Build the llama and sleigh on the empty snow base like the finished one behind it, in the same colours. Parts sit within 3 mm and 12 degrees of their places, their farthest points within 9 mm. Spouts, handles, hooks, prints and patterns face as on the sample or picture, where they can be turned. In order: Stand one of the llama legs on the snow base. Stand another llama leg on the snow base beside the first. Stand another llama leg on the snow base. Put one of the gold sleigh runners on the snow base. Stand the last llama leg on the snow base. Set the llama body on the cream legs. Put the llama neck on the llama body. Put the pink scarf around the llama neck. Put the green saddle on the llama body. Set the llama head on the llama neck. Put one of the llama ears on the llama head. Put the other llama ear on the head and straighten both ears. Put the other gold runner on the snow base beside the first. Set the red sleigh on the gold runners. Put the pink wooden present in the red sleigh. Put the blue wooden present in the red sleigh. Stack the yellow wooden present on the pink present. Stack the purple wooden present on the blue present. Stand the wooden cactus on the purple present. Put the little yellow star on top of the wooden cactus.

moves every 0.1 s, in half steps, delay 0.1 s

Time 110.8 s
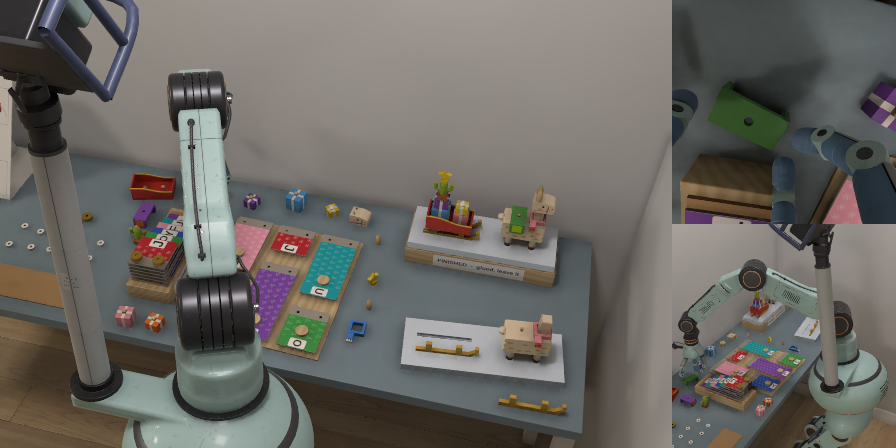C544 R422831610500600500584500446056t500424646i514508647m486508647e438716544

R500528498
R500514500
hold
hold
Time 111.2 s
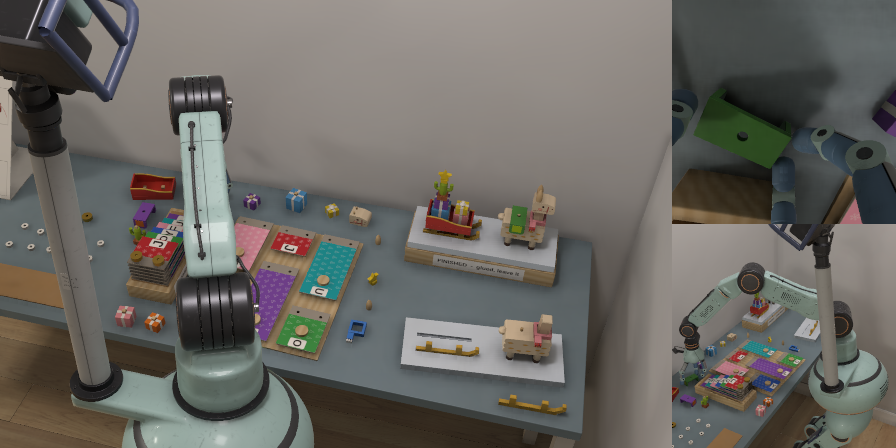C544 R422835610500600500584500446056t500424646i514508647m486508647e438718545

Rt500514501i495497500m504498500
Rt500517500
Rt500515500i495497500m504498500
Rt500506500i494496500m500499500
Ri494495499m500499499
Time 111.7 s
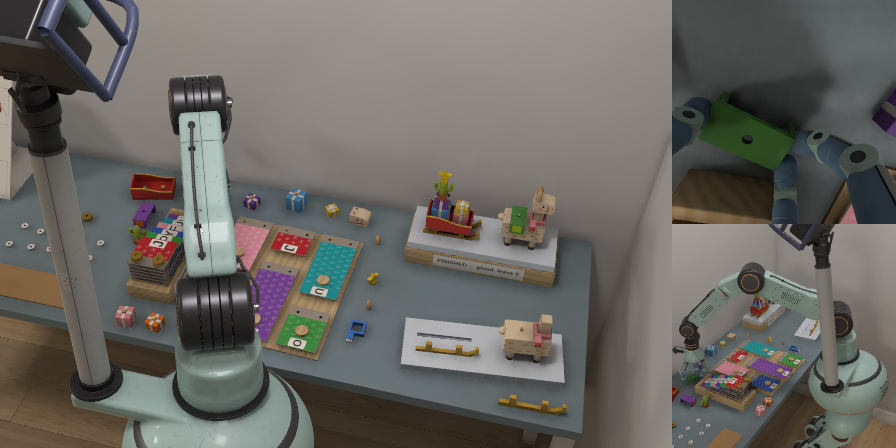C544 R422835610500600500584500446045t500436646i510508648m489508647e438718545

Ri493494498
Rt500514500i493493494m509494495
Rt500521500i488489490m515490491
Rt500526499i484486486m519487488
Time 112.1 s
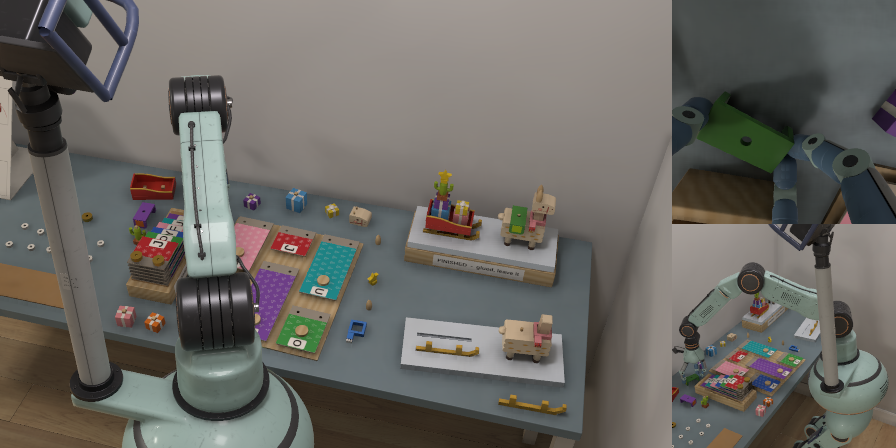C544 R422835610500600500584500446041t500436646i505508647m491507646e438718545

Ri485485487m515487489
Ri486484488m514487490
Rm513487490
hold
R500498500
R505484495500498500500
R517468490500494500500t500523499i487483488m512486490
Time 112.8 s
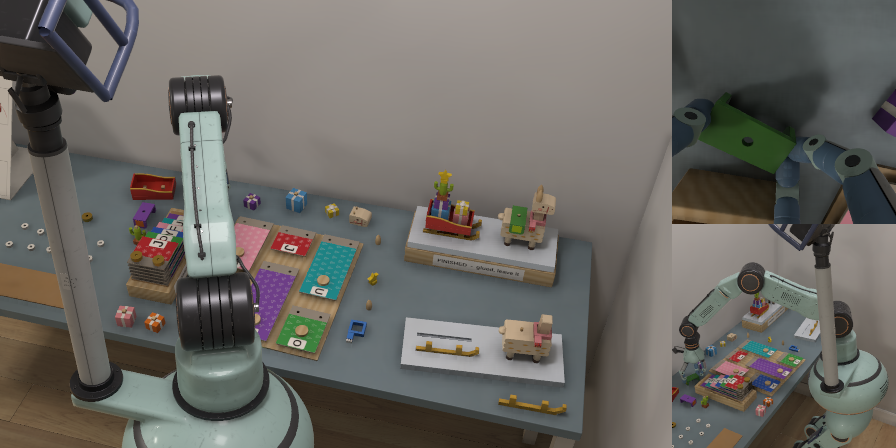C544 R423835610500600500585500447038t500437646i505508646m493507645e438717544

R541462475500486500500
R566468458500476500500
R585472445500470500500
R597474439498466500500i488482488m512486491
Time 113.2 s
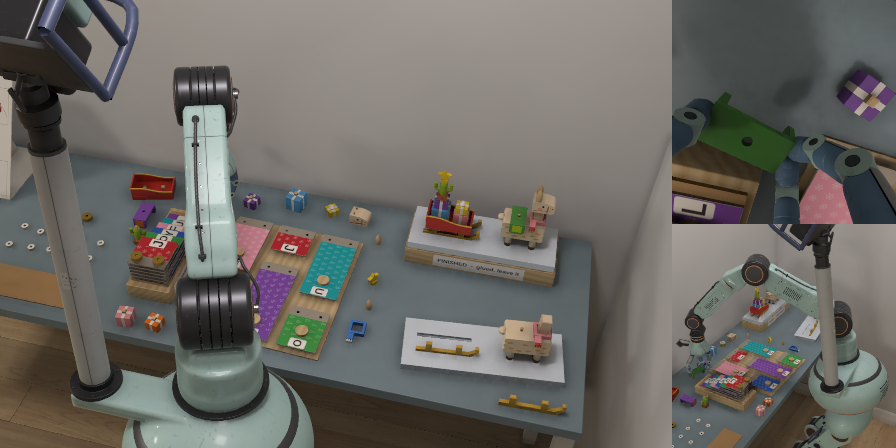C544 R434827604500600501591500459038t500437646i505507646m493507645e446705538

R600478436498464500500
R597482437500466500500
R600482436500466500500m510486491
R602482436498464500500
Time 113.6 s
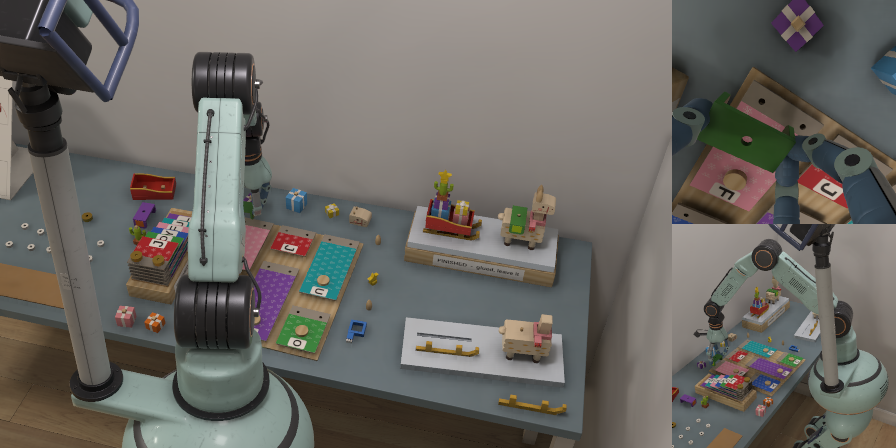C544 R456823590500600501599500484038t500437646i505507646m494506645e457695530

R599482438498464500500i489483489
R600482436500464500500
R597484437500466500500
R599486438498466500500
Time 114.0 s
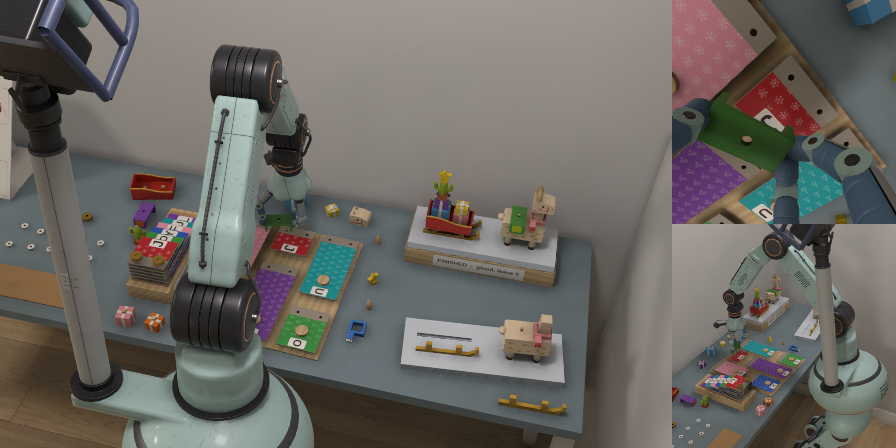C544 R475819578500600501600500508038t500436646i505506646m494506645e465689523

R602486436498464500500m509486492
R597486437500464500500
R600486436500464500500i490482489
R599486438499464498500
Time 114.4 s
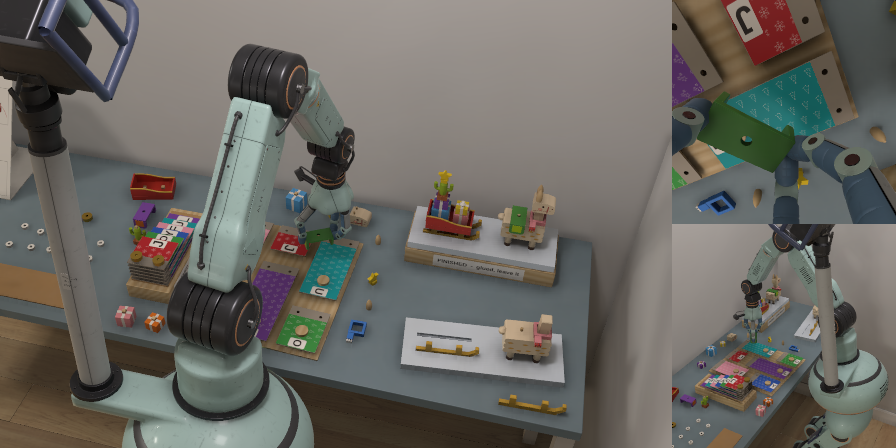C544 R501816562499600501593500537038t500436646i505506646m493506645e476685513

R599488438499464498500
R599488438500464500500i491482490m508486493
R602488436500464500500
R602490436500464498500
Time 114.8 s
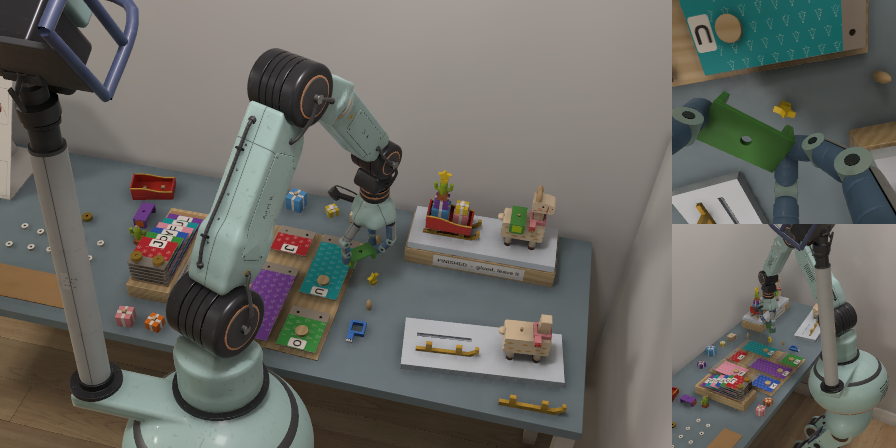C544 R520813551499600501582500557038t500436646i506506646m494506645e483684508

R599492438500464498500
R599490438499464498500
R602490436499464498500
R599492438500464500500i491483490m507486493
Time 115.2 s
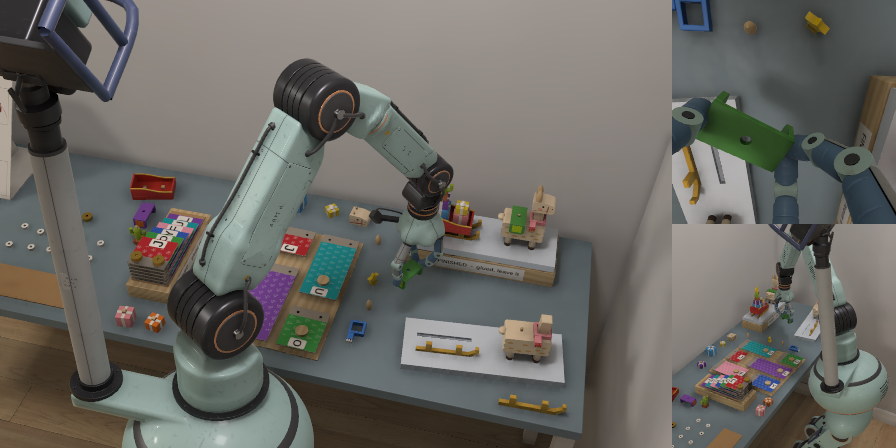C544 R546811535499600501561499580038t500436646i506506646m494506645e496686501

R599494438500464500500
R602494436500464498500
R600494436500464498500
R599494438500464498500
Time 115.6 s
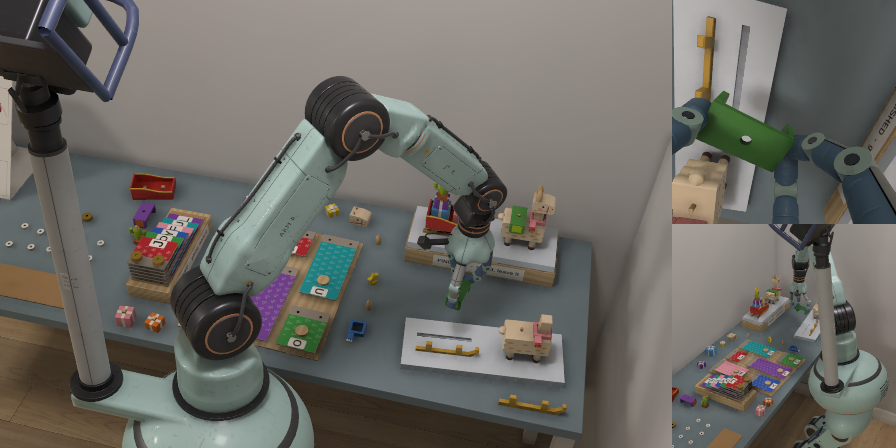C544 R565809523499600502540499592038t500436646i506506646m494506645e505690497

R594496442500468498500
R580500449500472498500
R558508463499480498500
R534516479499488498500
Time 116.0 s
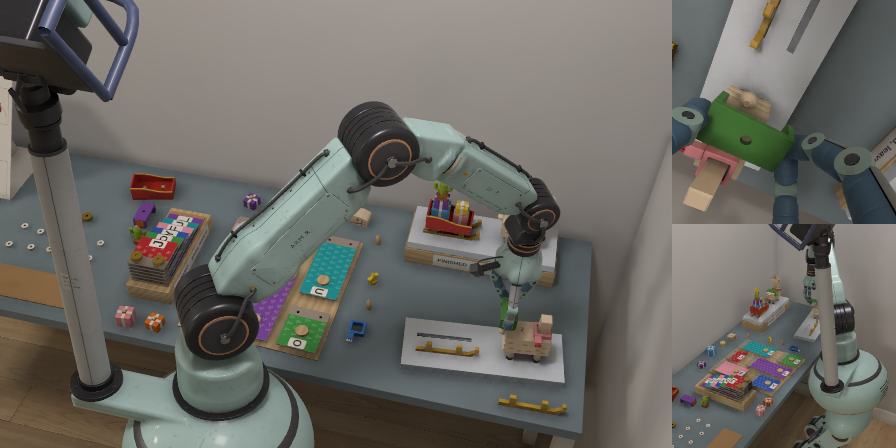C544 R585808510499600502517498599038t500436646i506506646m494506645e516698491

R514512493
R502504499
hold
hold
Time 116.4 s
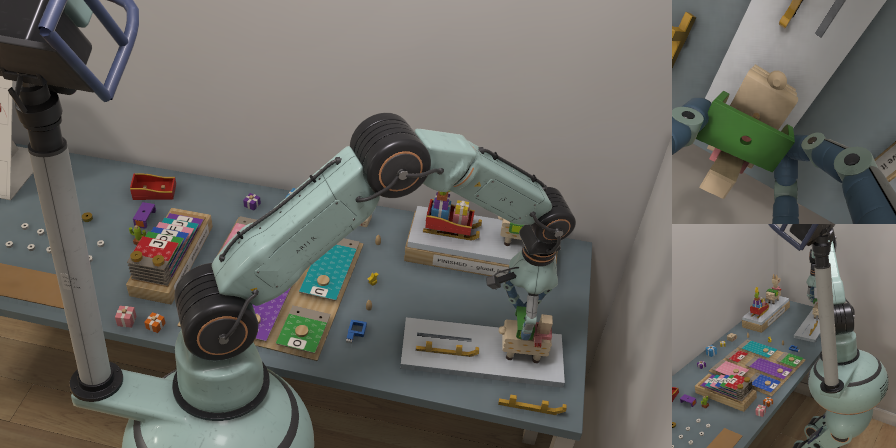C544 R590811508499600501511499599038t500436646i506506646m494506645e519701490

hold
R500504500500502500500t500524499i492483491m506486493
R500508502
R500512502500502500500
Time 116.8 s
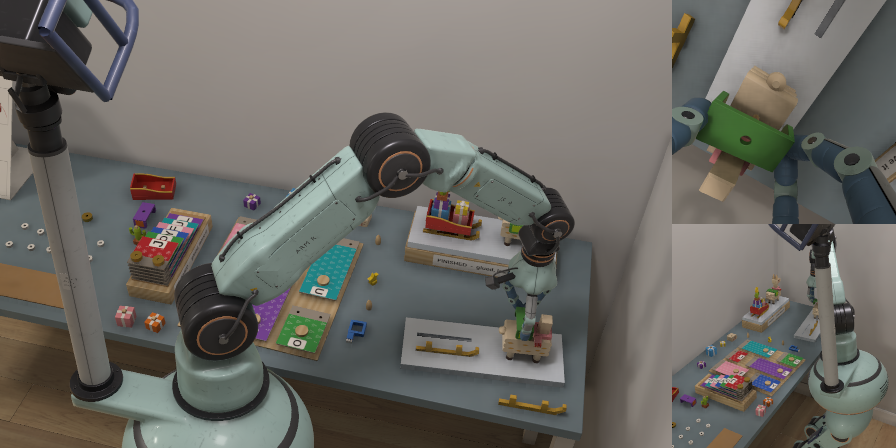C544 R590811508500600501512499599038t500435645i506505646m494505645e519701490

R500512502
R500510502
R500508500
R500508500
